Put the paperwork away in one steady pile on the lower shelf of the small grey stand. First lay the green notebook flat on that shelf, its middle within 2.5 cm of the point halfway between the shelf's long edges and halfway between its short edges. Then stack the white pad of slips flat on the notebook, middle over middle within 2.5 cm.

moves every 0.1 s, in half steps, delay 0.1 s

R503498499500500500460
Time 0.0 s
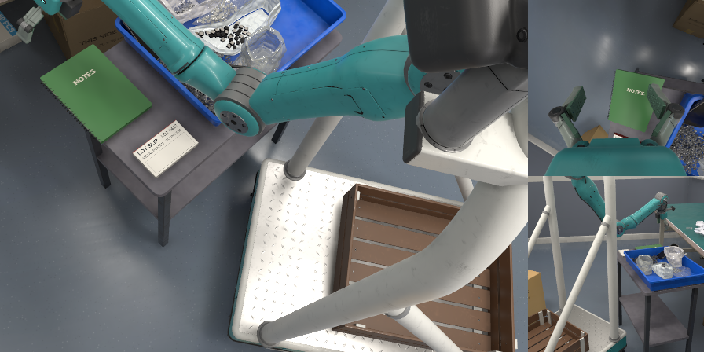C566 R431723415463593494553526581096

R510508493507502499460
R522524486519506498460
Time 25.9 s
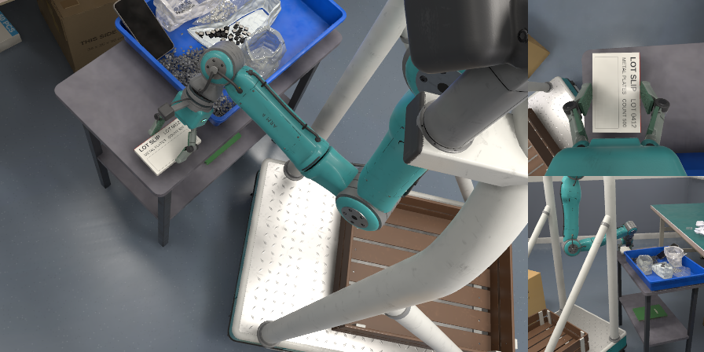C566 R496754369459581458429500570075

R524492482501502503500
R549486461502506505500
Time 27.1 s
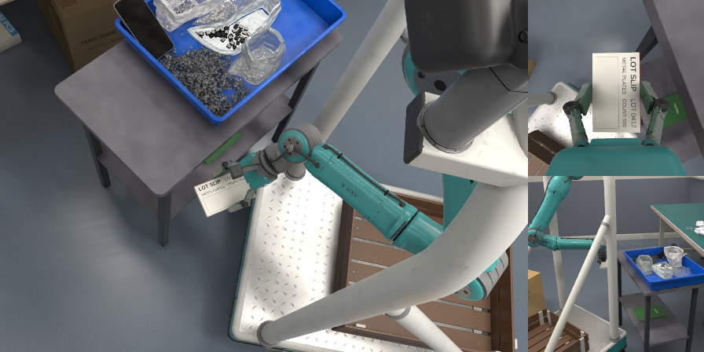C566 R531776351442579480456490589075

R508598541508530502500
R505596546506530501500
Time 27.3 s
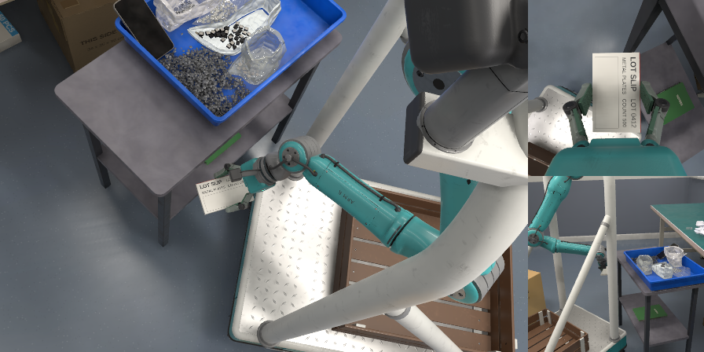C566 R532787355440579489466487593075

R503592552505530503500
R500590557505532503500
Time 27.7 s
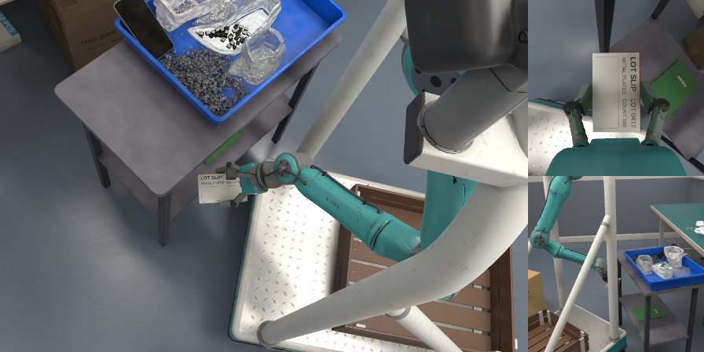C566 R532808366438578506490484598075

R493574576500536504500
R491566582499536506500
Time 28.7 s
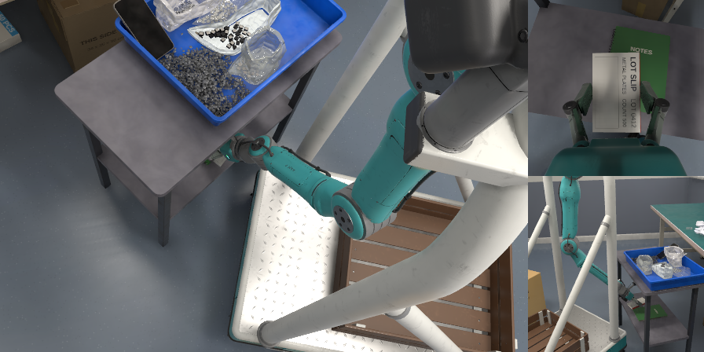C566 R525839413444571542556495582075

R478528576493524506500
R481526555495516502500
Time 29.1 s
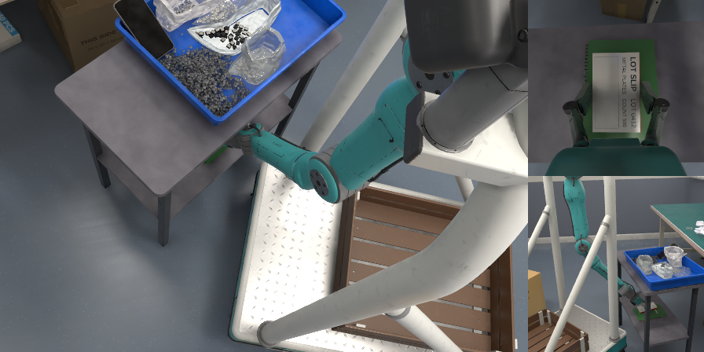C566 R521845429449571548569500572075

R491510514
R494508508
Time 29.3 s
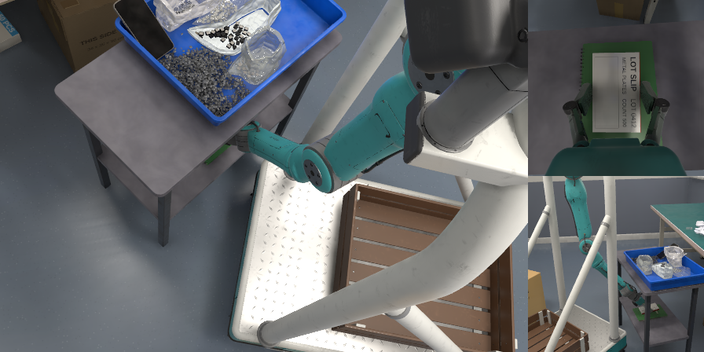C566 R520847431450572549570501571075

R496514505501500498500
R497520503
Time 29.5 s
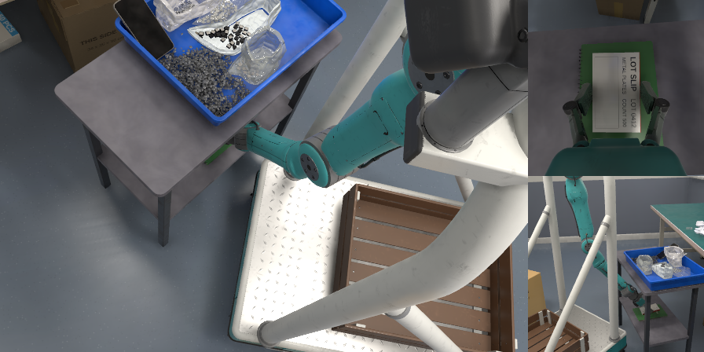C566 R519848432450572549570500571075

R499518502
R502508501
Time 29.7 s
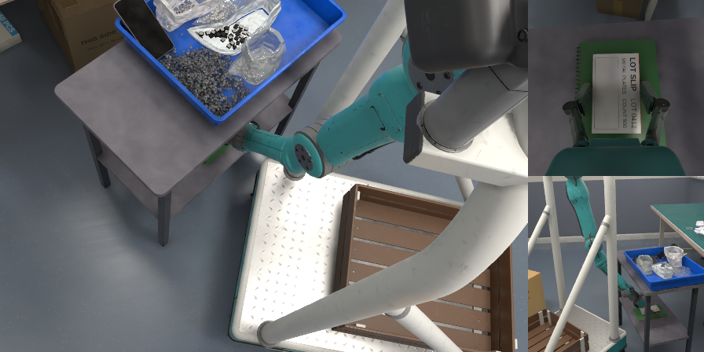C566 R519850432451572549570500571076

hold
hold
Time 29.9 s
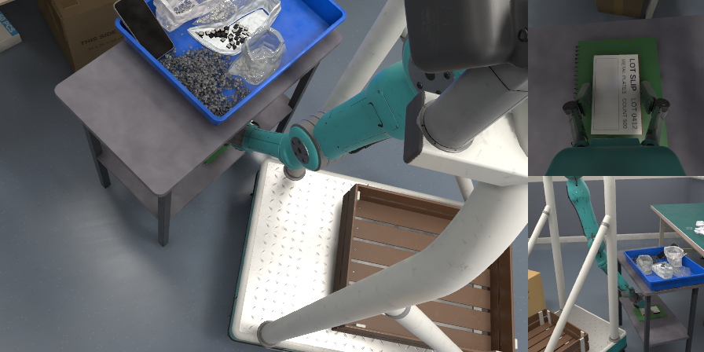C566 R519851432450572549570500571076

R500498500500500500500
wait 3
R500498500500500500516
hold
hold
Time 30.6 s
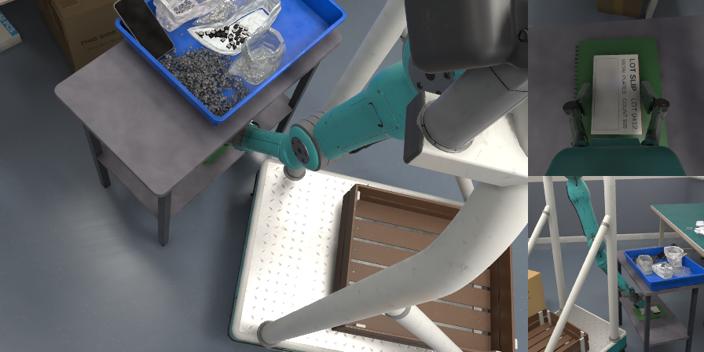C566 R519851432450572549571501571075

hold
hold
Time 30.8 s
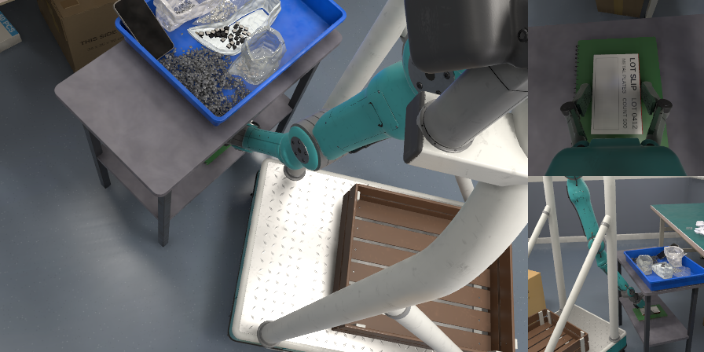C566 R519851432450572549571501571086

hold
R503496499500500500505
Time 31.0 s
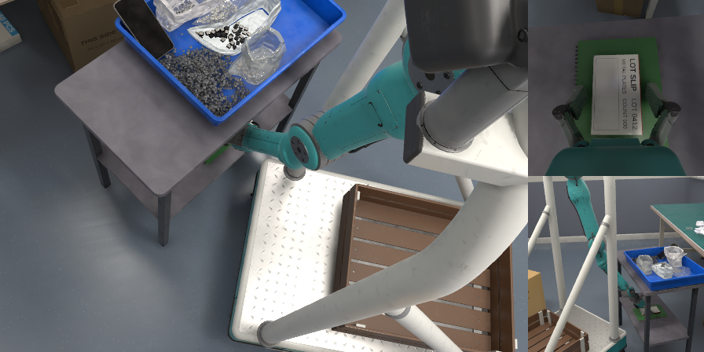C566 R519851432450572549571501571092

R507490494
R513480486
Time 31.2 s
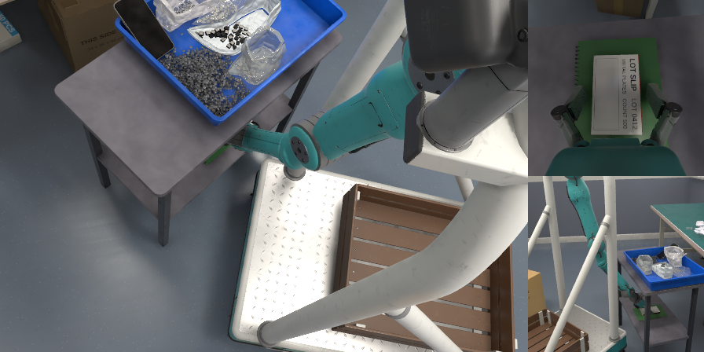C566 R519851432451572549570500571096

R519476482
R522472481
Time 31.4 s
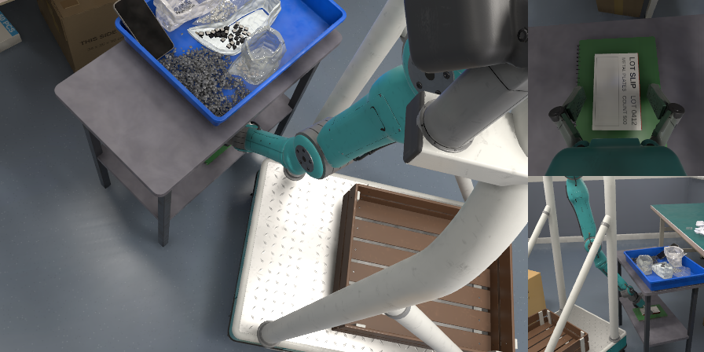C566 R520849431451572548570501571096

R523470480
R525472479
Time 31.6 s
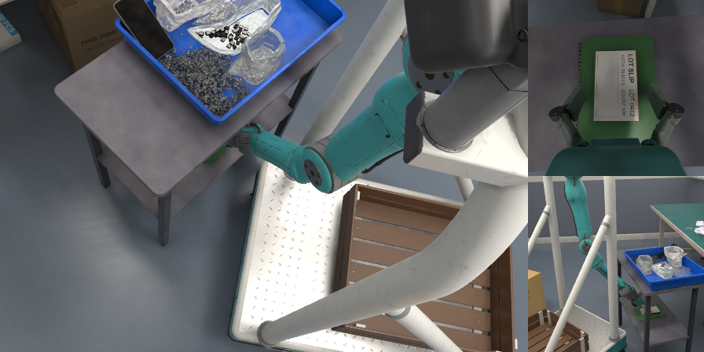C566 R522847429451572548570501571096

R525472479501500498500
R535464468
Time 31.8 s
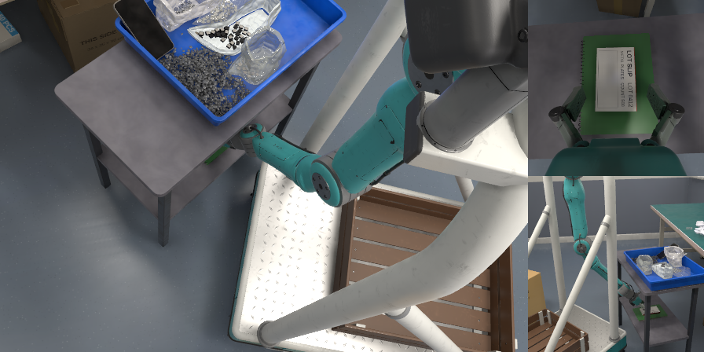C566 R525844427451572548570501571096

R547456456498500499500
R551454451498500499500
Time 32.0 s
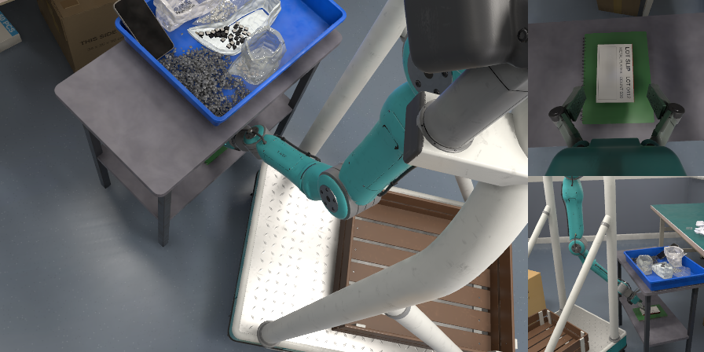C566 R529840423451573548570500571096

R548458454
R540468461500500500500
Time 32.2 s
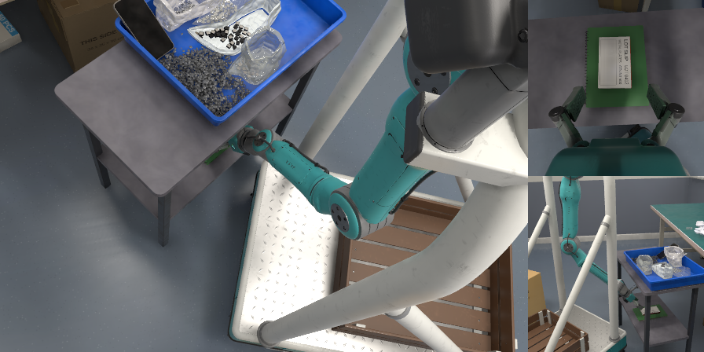C566 R534835418452574547570500571096

R532474469
R520484481500500500500
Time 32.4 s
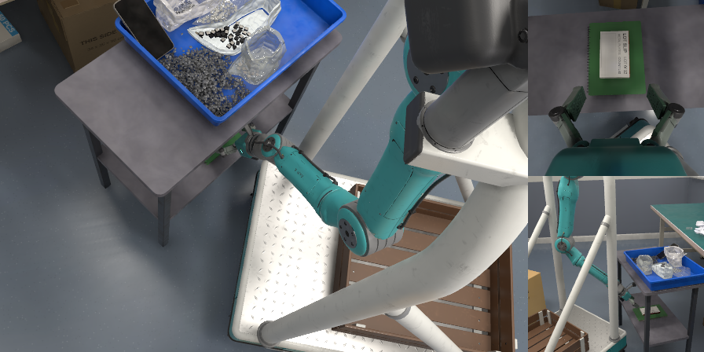C566 R539832413452574547570500571096

R508494493
hold
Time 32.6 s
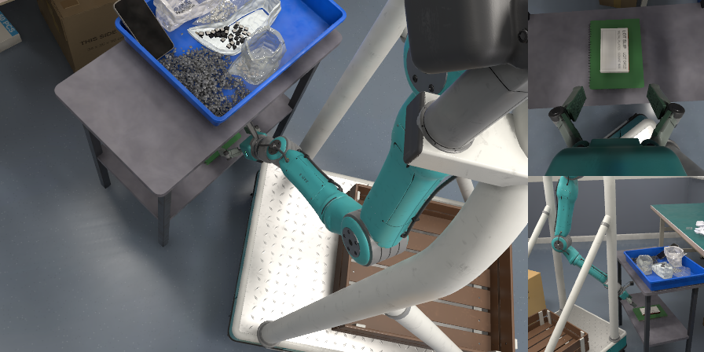C566 R542830411452574547570500571096

hold
hold
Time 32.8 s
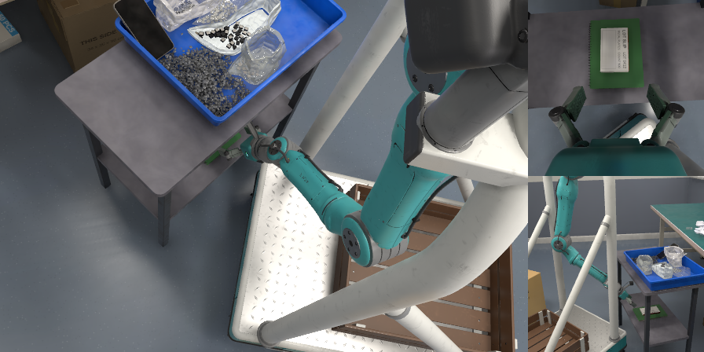C566 R542830411452574547570500571096

hold
hold
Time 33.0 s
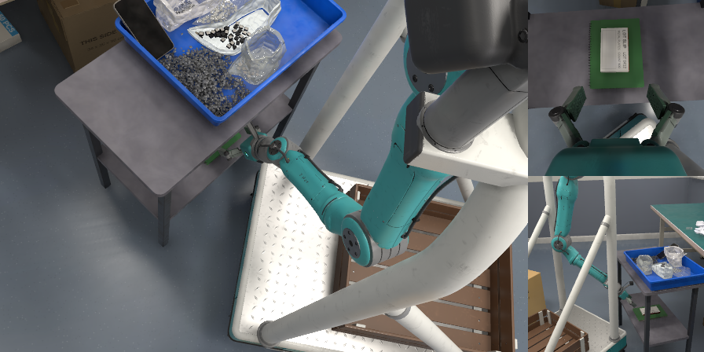C566 R542830411452574547570500571096

hold
hold
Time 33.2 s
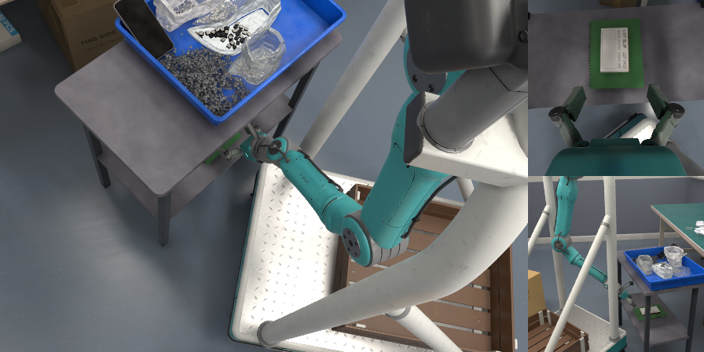C566 R542830411452574547570500571096

hold
hold
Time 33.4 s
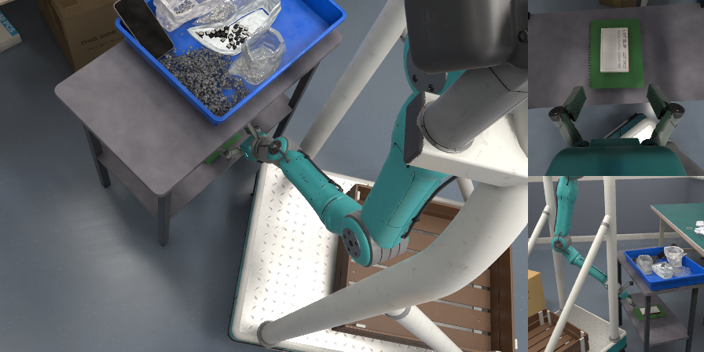C566 R542830411452574547570500571096

done
